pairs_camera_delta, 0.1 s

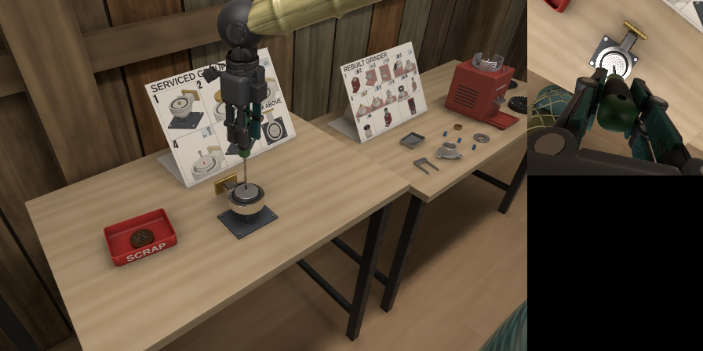R -42 -92 842, -1 76 64, 59 -51 62, 31. Camera 704, -2 -79 -62

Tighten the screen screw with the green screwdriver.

position x=-1 y=+2 z=-1 rotation rx=+0.3 ry=+21.5 rz=+15.9 grip=-9
